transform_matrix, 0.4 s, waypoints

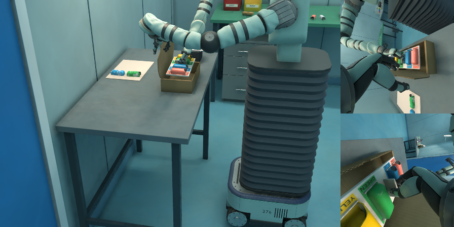R 511 0 120, 50 4 -87, -7 100 0, 1, tips 13 32 104, 17 45 106, 4 45 105. L 581 162 232, 32 -29 -90, 66 76 0, 50, tips 13 -8 105, 18 -71 105, 3 -70 105. Base. Camera 121 1932 876, 20 -86 -47, -98 -22 -2
right matrix: -0.863 -0.073 0.500 0.511 -0.063 0.997 0.036 0.000 -0.502 -0.001 -0.865 0.120; gripper: 0.001; thumb: 0.013 0.032 0.104; index: 0.017 0.045 0.106; middle: 0.004 0.045 0.105
left matrix: -0.682 0.656 0.325 0.581 0.589 0.755 -0.287 0.162 -0.433 -0.004 -0.901 0.232; gripper: 0.050; thumb: 0.013 -0.008 0.105; index: 0.018 -0.071 0.105; middle: 0.003 -0.070 0.105
base: 0.000 0.000 0.000

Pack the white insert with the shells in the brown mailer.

right matrix: -0.863 -0.073 0.500 0.511 -0.063 0.997 0.036 -0.001 -0.502 -0.001 -0.865 0.120; gripper: 0.000; thumb: 0.016 0.051 0.096; index: 0.016 0.029 0.098; middle: 0.004 0.040 0.103
left matrix: -0.600 0.720 0.347 0.589 0.624 0.693 -0.360 0.150 -0.500 0.000 -0.866 0.235; index: 0.018 -0.071 0.106; middle: 0.004 -0.071 0.105
